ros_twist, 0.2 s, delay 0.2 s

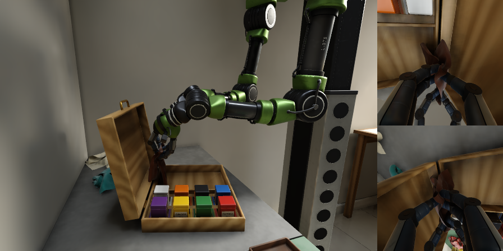R 570 67 145, 30 16 -94, -95 17 -27, 0, tips 0 -7 144, 12 8 146, -12 6 146. L 577 147 145, 27 -29 -92, 94 -11 31, 0, tips 0 6 144, 12 -7 146, -12 -8 146. Base. Camera 530 827 399, -8 -97 -22, -100 9 0

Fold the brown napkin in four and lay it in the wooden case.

right_twist: {linear: {x: -0.046, y: 0.000, z: -0.030}, angular: {x: 0.02, y: -0.07, z: 0.00}}
right_gripper: {position: 0.000}
right_thumb: {thumb_x: 0.000, thumb_y: 0.000, thumb_z: 0.000}
right_index: {index_x: 0.000, index_y: 0.000, index_z: 0.000}
right_middle: {middle_x: 0.000, middle_y: 0.000, middle_z: 0.000}
left_twist: {linear: {x: -0.045, y: 0.005, z: -0.031}, angular: {x: 0.01, y: -0.08, z: -0.02}}
left_gripper: {position: 0.000}
left_thumb: {thumb_x: 0.000, thumb_y: 0.000, thumb_z: 0.000}
left_index: {index_x: 0.000, index_y: 0.000, index_z: 0.000}
left_middle: {middle_x: 0.000, middle_y: 0.000, middle_z: 0.000}
cmd_vel: {linear: {x: 0.000, y: 0.000}, angular: {z: 0.00}}
